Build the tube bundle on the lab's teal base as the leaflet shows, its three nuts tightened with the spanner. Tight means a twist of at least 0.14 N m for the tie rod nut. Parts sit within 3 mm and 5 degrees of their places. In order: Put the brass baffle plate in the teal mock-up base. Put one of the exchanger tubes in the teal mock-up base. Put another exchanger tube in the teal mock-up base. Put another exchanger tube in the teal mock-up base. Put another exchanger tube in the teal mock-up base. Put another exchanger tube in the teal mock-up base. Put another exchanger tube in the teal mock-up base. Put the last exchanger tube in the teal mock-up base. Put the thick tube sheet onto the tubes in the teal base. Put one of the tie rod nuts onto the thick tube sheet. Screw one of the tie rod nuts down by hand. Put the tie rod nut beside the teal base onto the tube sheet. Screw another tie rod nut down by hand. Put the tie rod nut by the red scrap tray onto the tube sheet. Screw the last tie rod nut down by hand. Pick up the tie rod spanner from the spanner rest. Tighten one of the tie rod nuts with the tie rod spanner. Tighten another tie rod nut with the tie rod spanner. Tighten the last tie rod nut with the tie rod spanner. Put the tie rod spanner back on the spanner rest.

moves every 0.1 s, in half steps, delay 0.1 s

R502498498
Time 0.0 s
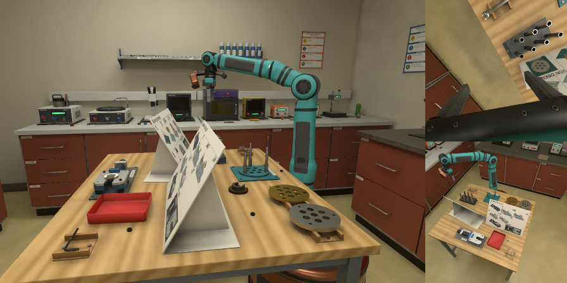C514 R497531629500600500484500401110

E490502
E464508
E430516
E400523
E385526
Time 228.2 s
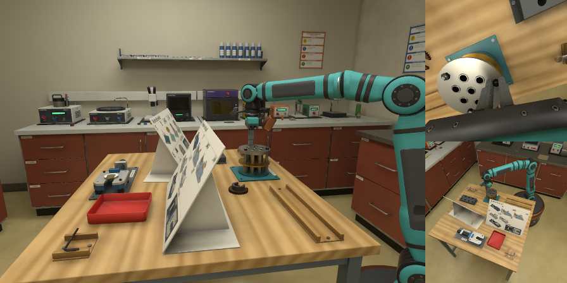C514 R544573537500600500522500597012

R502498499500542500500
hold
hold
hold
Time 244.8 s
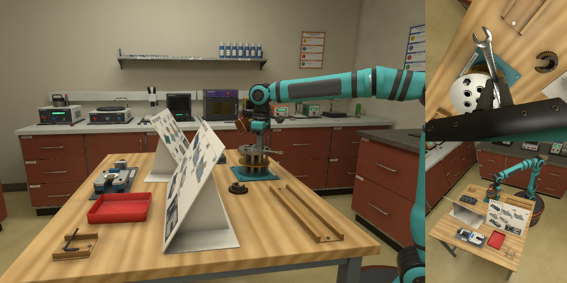C514 R549572507503600505450506414012

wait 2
R503500498
R501502497500502500500
R498502492500512500500
R494500485500526500500
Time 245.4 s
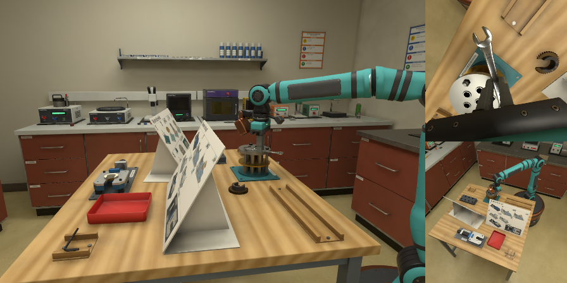C514 R549573506503600505449506414012

R489498481500536500500
R487496480500542500500
R486496481500544500500
R484496480500544500500
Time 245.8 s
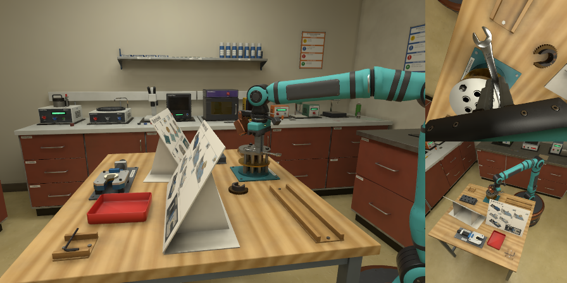C514 R548573504505600504435506425012

R482498481501544501500
R481498482500544503500
R483498486500540503500
R485496486499534502500
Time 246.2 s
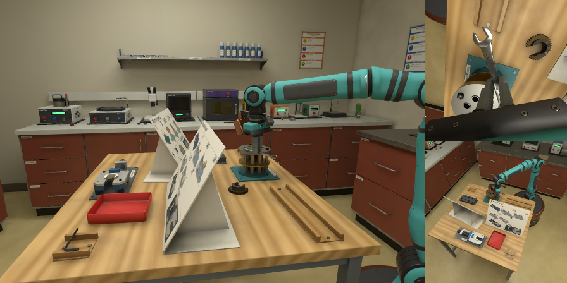C514 R545573501505600503417506444012

R486496488500530500500
R487496490500528500500
R487496490500528500500
R487496491499528502500
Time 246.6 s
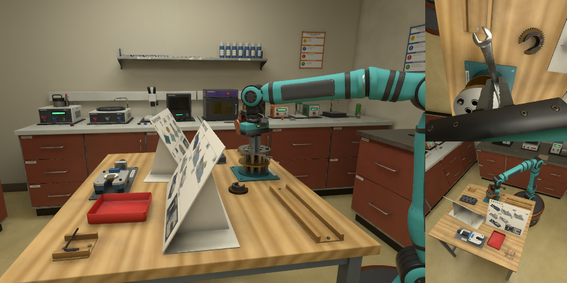C514 R543573500506600503411507456012

R486496491499528502500
R486496492499526502500
R490496494499520502500
hold
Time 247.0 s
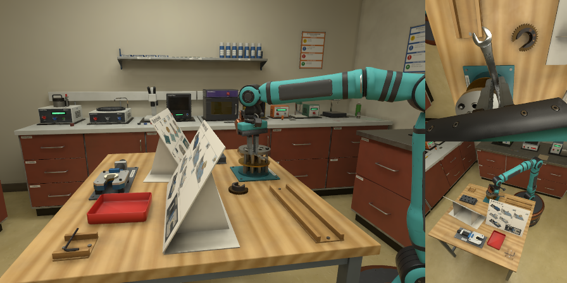C514 R540573499506600502405506469012

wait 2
R501496498
hold
R501496498500502500500
R497496497500510500500
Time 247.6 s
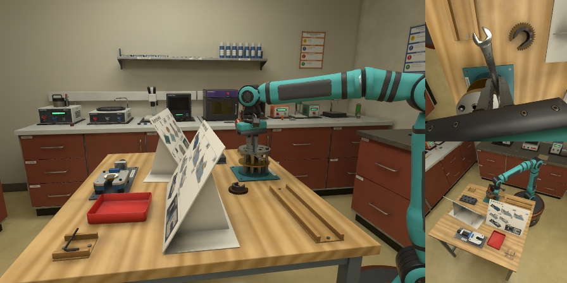C514 R540573499506600501404506472012

R491496495500518500500
R487496494500526500500
R485496494500530502500
R483496494500530502500
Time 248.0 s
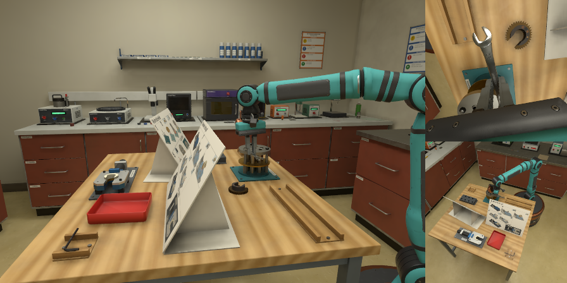C514 R538573499506600501402507483012

R485496495500530502500
R488496496500522502500
R492496497
hold
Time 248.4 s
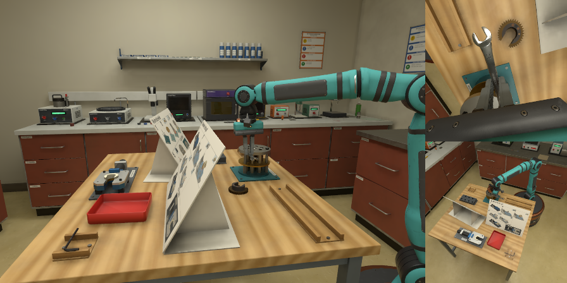C514 R536573498506600500400506495012

hold
hold
R504496498500494500500
R508494498500486500500
R510482498500484500500
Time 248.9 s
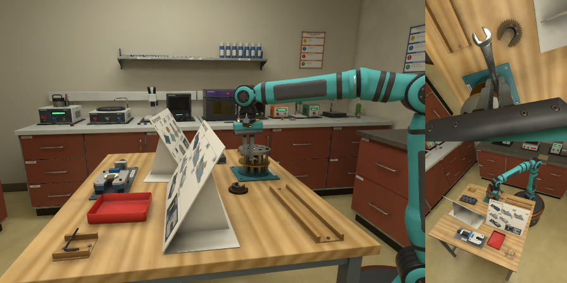C514 R536573498506600500400506496012

R508470500500486502500
R508460505500478502500
R509462511498468502500
R514472518496450499500
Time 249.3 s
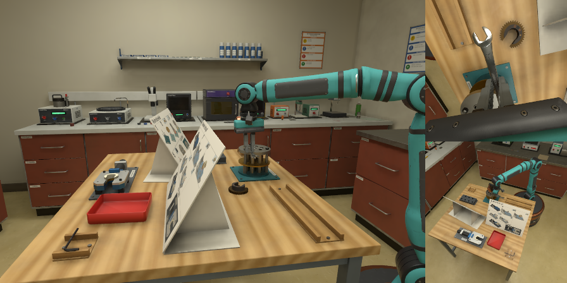C514 R537570498506600500401506488012

R516484523496434499500
R518492527496424499500
R518496529496420501500
R519496531496418500500
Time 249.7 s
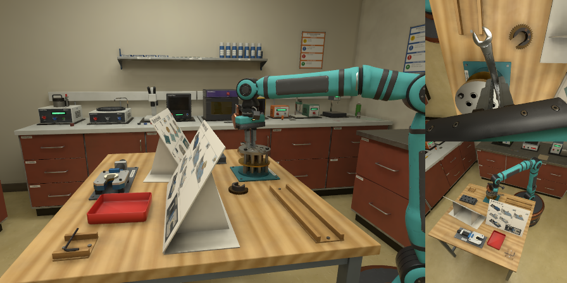C514 R539567502506600500409506459012

R519496530496418502500
R519496532496418502500
R518496531496418502500
R519496531497418500500
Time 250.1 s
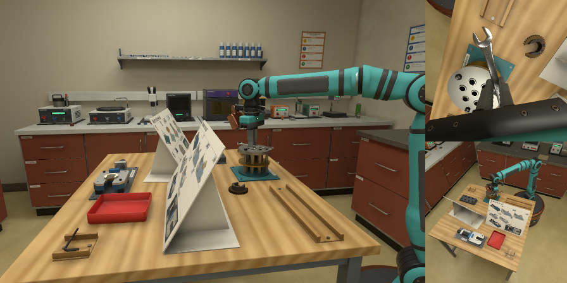C514 R541567507505600500435504424012

R519498531497418499500
R519496531497416499500
R518496529496416500500
R519496530496416499500
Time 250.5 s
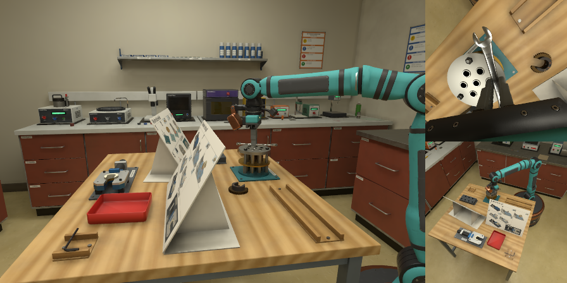C514 R544567512505600501478502402012

R519498531496418501500
R520498531496418500500
R518496529496418500500
R519496530496418499500
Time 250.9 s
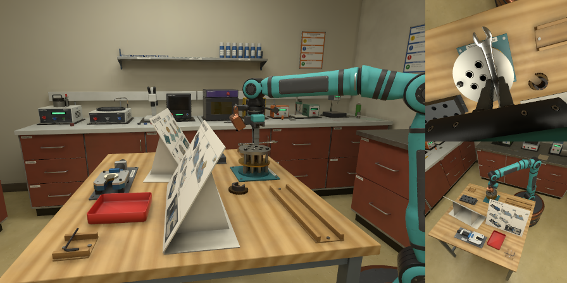C514 R547567517505600500521499402012

R519496530498418499500
R518496531498416499500
R518496530497416501500
R517496531497416501500
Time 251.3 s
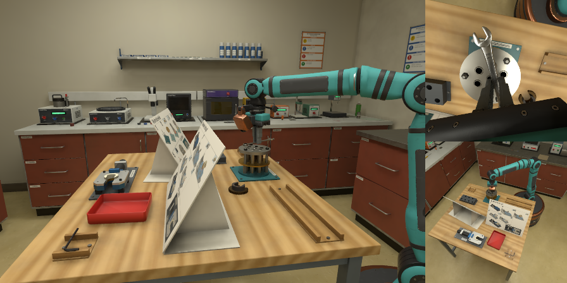C514 R549567521505600501556498417012

R519496530497418500500
R520496530497418500500
R520498530497418500500
R518498531497418499500
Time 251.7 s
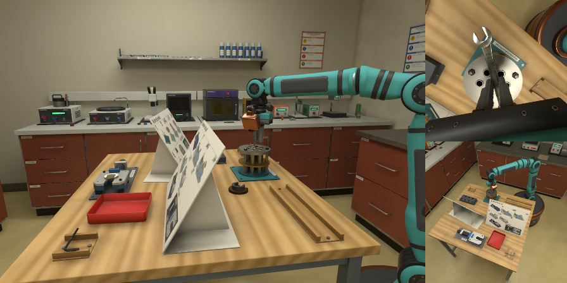C514 R551567526504600501586497449012

R518498529497416499500
R517496526497416499500
R515498523498420498500
R514508521500436498500
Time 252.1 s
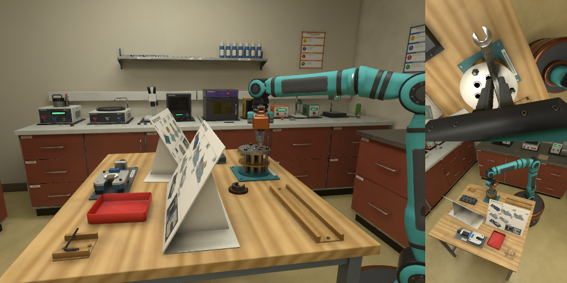C514 R554567531504600501600496496012

R512518518500456500500
R509518511500476500500
hold
hold
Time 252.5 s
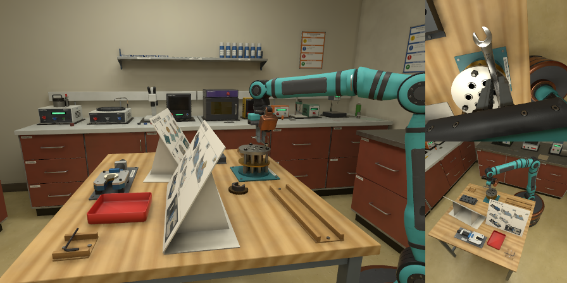C514 R555570534504600501598496520012

hold
R502498500
hold
hold
hold
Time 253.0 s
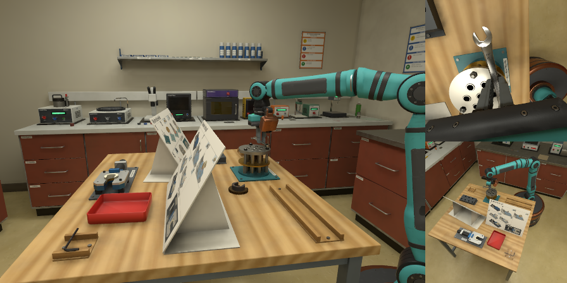C514 R555570534504600501598496521012

R502500498498500508500
R504504499497500516500
R504506499496500518500
R505506497497500516500
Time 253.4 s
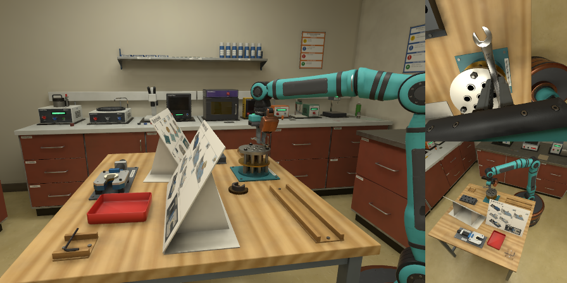C514 R555571534500600500598500521012

R503506497
R503506497
R502504498
hold
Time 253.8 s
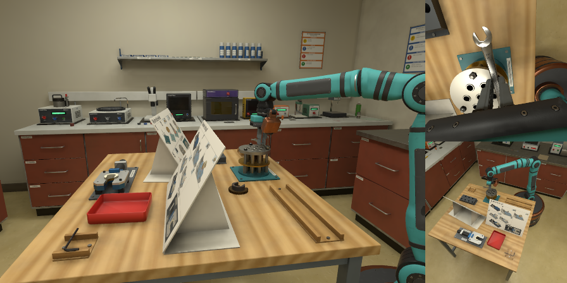C514 R556572534494600499598506521012

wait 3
R502498498
R504500499
R510502500500512500500
R516500501500526500500
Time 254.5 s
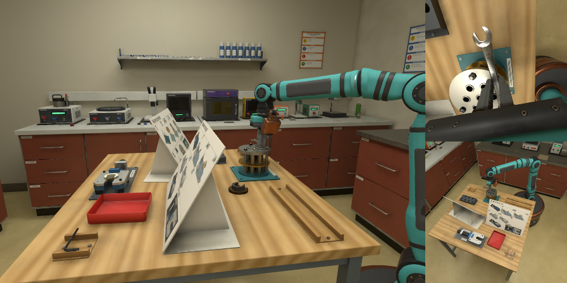C514 R556573534494600499598506521012

R524498501500536500500
R526496500502542500500
R528496499502544500500
R528496498502544500500
